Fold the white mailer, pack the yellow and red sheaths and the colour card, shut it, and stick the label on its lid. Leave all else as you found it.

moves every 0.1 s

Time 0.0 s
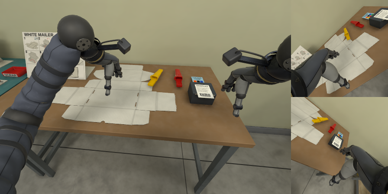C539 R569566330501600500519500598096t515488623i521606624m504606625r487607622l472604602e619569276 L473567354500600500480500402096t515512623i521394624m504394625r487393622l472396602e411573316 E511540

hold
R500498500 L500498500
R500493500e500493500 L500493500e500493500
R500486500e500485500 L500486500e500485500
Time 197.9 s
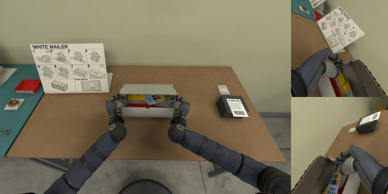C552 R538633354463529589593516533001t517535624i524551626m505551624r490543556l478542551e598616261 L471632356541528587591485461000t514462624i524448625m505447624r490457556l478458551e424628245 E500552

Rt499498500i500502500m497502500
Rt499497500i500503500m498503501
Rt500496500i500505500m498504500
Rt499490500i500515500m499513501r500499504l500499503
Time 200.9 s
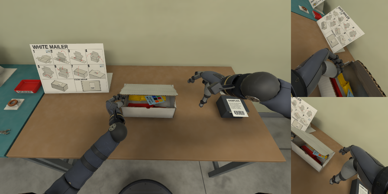C552 R551599336485598512476485596096t515491624i524603625m506603625r490541566l479539560e632569264 L472633357542528586591485461000t514462624i524449625m505447624r490457556l478458551e424628245 E500552

R446490496496483484500
R440496506498494494500
R438499509e447515555
R437500509e445510548
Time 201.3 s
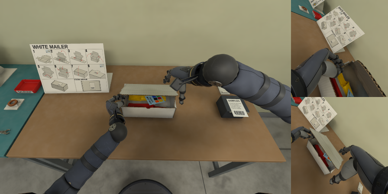C552 R526596336498600506460494591096t515491624i524603625m506603625r490541566l479539560e612576292 L472633356542528586591484461000t514463624i523449625m505447624r490457556l478458551e425628245 E500552

R437503507e443508540
R437506504e444502534
R437507502e444500528
R441507501e445503521
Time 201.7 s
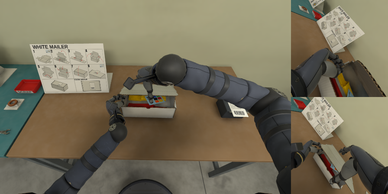C552 R499599339498600506460494591096t515491624i524603625m506603625r490541566l479539560e586578308 L472633356542528586591484461000t514463624i523449625m505447624r490457556l478458551e425628245 E500552

R462505500e465503511 Lt502484495m500507497
R487502500
hold
hold
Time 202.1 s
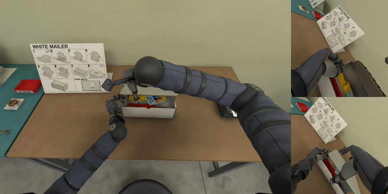C552 R489600339498600506460493591096t515491624i524603625m506603625r490541566l479539560e577578311 L472633356542528586591485461000t514463624i523449625m506447625r490457556l478458551e425628245 E500552

hold
hold
R499501501
hold
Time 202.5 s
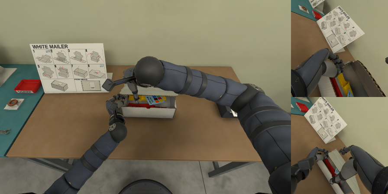C552 R489600339497600506460493591096t515491624i524603625m506603625r490541566l479539560e577578311 L472633356542528586591484461000t514463624i523449625m506447625r490457556l478458551e425628245 E500552

hold
hold
R500505496
R501511492
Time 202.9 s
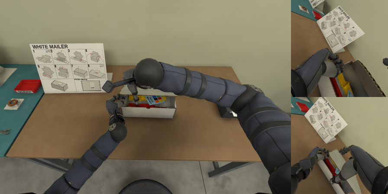C552 R489601338497600506460493591096t515491624i524603625m506603625r490541566l479539560e577579311 L472633356542528586591485461000t514463624i523449625m506447624r490457556l478458551e425628245 E500552

R502513490500501500500
R502512490
R501512490500501500500
R501512490
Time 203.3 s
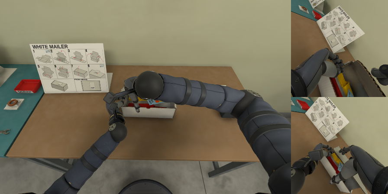C552 R489606334497600507461493592096t515491624i524603625m506603625r490541566l479539560e578583309 L472633356542528586591485461000t514463624i523449625m506447625r490457556l478458551e425628245 E500552

R501507494
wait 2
Lt502487496i499507498m500505497
Lt501496499i500502499m500502499
Lt500501500i500499500m500499500
Lt500502500i500498500m500498500
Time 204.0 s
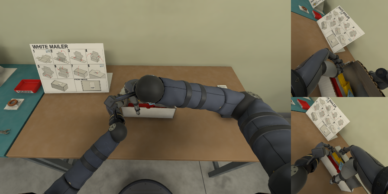C552 R489608332497600507461493592096t515491624i524603625m506603625r490541566l479539560e579584308 L472633356542528586591484461001t514464625i524448625m506447625r490457556l478458551e425628245 E500552

Lt500503500i500497500m500496500
Lt500504500i500496500m500495500
Lt500511500i500488500m500487501r500502503l500502504
Lt501509500i500485500m500488501r500501503l500501503
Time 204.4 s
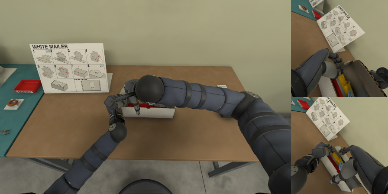C552 R489608332497600507461493592096t515491624i524603625m506603625r490541566l479539560e579584308 L472633356542529586591484461012t514469625i524443625m506441625r490457557l478459551e424628245 E500552

Lr500502507l501502506
Lm500496500r500500504l500500503
Lr500500504l500500503
Lr500500502l500500502
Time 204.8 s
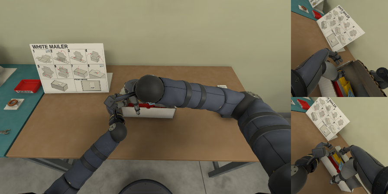C552 R489608332497600507461493592096t515491624i524603625m506603625r490541566l479539560e579584308 L472633356542529586591484461030t515475625i524431625m506431625r490459563l478460557e424628245 E500552

Ri500499500 Lr500500502
hold
Ri500499501 Lr500500502l501500501
Lr500501501
Lr500501501
L500499497t500503500i499497500m500496500l500501501
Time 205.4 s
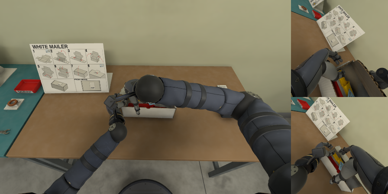C552 R489608332497600507461493592096t515491624i524603625m506603625r490541566l479539560e579584308 L472633356542529586591484461030t515476625i524431625m506431625r490460566l479460559e424628245 E500552

L500495484t500512500i499488500m500488500
L499490470t500520500i500480500m500480500
L497486464499501500500t500526500i500475500m500475500e486496476
L492485468496504502500e479492480
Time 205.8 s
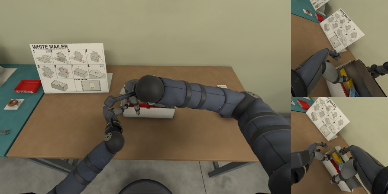C552 R489608332497600507461493592096t515491624i524603625m506603625r490541566l479539560e578584308 L471629344544531585590484460076t515498625i524407626m506408626r490460566l479461560e421628237 E500552

L480487486488510505500t500511499e472489493
L469488505481516507500e456482516
R499501501 L467488514479520508500i500499500m500499500e443471534
L469489517479522508500
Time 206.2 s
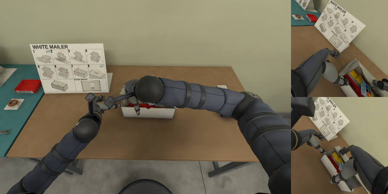C552 R489608332497600507461493592096t515491624i524602625m506603625r490541566l479539560e579584308 L459625344557556560580480443088t515505624i524402625m506402625r490460566l479461560e403620242 E500552

L471491518479522508500
R500504497500502500500 L474493522480524506500e469467537
R498513492500506500500 L480495531480528502500e491481538
R496521489499508500500 L487497537482531497500e502484545
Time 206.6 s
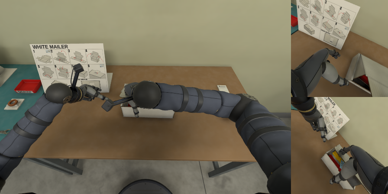C552 R488612330498600507467493594096t515491624i524603625m506603625r490541566l479539560e577586308 L449623355568572516555465424088t515505624i524402625m506402625r490460566l479461560e390606260 E500552

R495522491499508500500 L496499540490531491500
R496521492500508500500 L502501542497528487500
R496521491500509500500 L509506542502524484500
R494524490500511500500 L524513540509519482500
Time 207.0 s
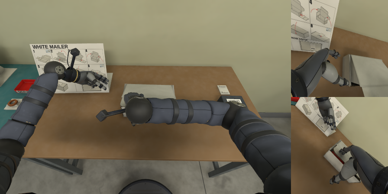C552 R487620327498600507478493597096t515491624i524603625m506603625r490541566l479539560e572592305 L451623369579559485517455412088t515505624i524402625m506402625r490460566l479461560e397602278 E500552

R493527490499513499500e481516493 L537521537514513482500
R493527490499513500500e481515492 L544526532516507482500
R494527490500512500500e484516490 L540524524514503485500
R495528490500510500500i501500500e487516489 L524514512508501493500
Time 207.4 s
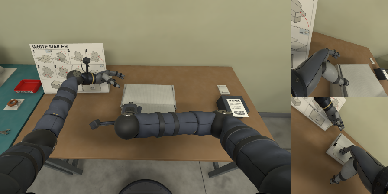C552 R484632322499600507497493600096t515491624i524602625m506604625r490541566l479539560e564599301 L467631383590540483494473404088t515505624i524402625m506402625r490460566l479461560e415607288 E500552

R496524492500507500500
R498513496i500501500 L501502498500499500500
R499503499499501500500
R500500500m500498501
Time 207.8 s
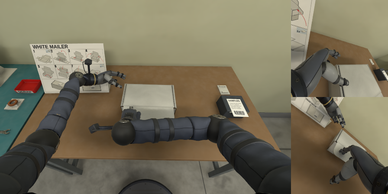C552 R483638321500600507504493600096t515491624i524603625m506604625r490541566l479539560e562603299 L469632384591539484494476403088t515505624i524402625m506402625r490460566l479461560e417608288 E500552

hold
Rm500497500
Lr500504501l502502501
Rm500498500 Lr499500506l501499506
Lr499499507l500499506
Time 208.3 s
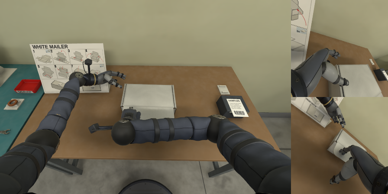C552 R483638320500600507504493600096t515491624i524603625m506602625r490541566l479539560e562603298 L469632384591539484494476403088t515505624i524402625m506402625r490462568l480463561e417608288 E500552

Lr498498508l498499507
Lr499498508l499499507
Lr499497508l499498507
Rm500501500 Lr500497508l499497507
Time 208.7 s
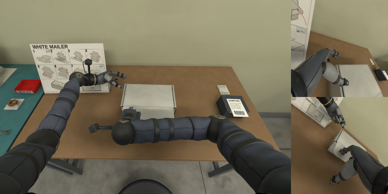C552 R483638320500600507504493600096t515491624i524603625m506602625r490541566l479539560e562603298 L469632384591539484494476403088t515505624i524402625m506402625r489459578l478461571e417608288 E500552

Lr500496508l499497507
Lr500495508l499496506
Lr500495508l500495506
Lr500494507l500495506
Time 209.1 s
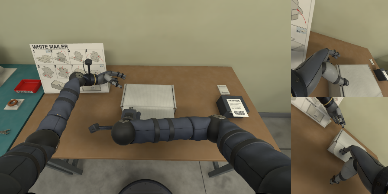C552 R483638320500600507504493600096t515491624i524603625m506602625r490541566l479539560e562603298 L469632384591539484494476403088t515505624i524402625m506402625r488453588l477456578e417608288 E500552

Rm500501500 Lr500494507l500495506
Lr500493507l499494506
Rm499502500 Lr500493507l500494505
Lr500492506l499493505
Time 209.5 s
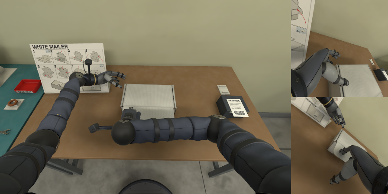C552 R483638320500600507504493600096t515491624i524603625m506603625r490541566l479539560e562603298 L469632384591539484494476403088t515505624i524402625m506402625r489446597l476449586e417608288 E500552

Lr500491506l499493505
L499500501r500491505l499492504
Lr500490505l499492504
Rm501500500 Lr500490504l499492504
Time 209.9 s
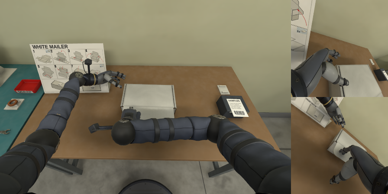C552 R483638320500600507504493600096t515491624i524603625m506604625r490541566l479539560e562603298 L469632384591539484494476403088t515505624i524402625m506402625r488435604l475440592e417607288 E500552

Lr500490504l499491503
Lr500492503l499491503
Lr499506503l499505502
Rm500499500 Lr500503503l501504502
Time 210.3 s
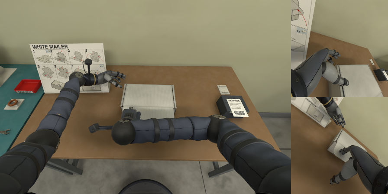C552 R483638320500600507504493600096t515491624i524603625m506604625r490541566l479539560e562603298 L469632384591539484494476403088t515505624i524402625m506402625r488426609l474431596e417607288 E500552

Lr500497503l503504502
Lr500489503l502494502
Lr500489503l500490502
Lr500493502l498490502
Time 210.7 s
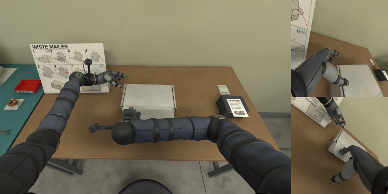C552 R483638320500600507504493600096t515491624i524603625m506603625r490541566l479539560e562603298 L469632384591539484494476403088t515505624i524402625m506402625r488420613l476431599e417607288 E500552

Lr500495502l497490501
Lr500496502l497490501
Lr500496502l497490500
Lr500496502l498490499
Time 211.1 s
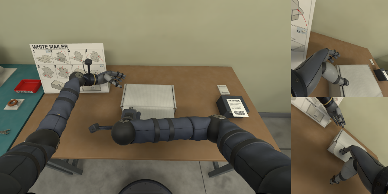C552 R483638320500600507504493600096t515491624i524603625m506603625r490541566l479539560e562603298 L469632384591539484494476403088t515505624i524402625m506402625r488414616l472418600e417607288 E500552

Lr500496502l498489499
Lr500496502l498489498
Rm500499500 Lr500496502l498490497
Lr500499502l503503503
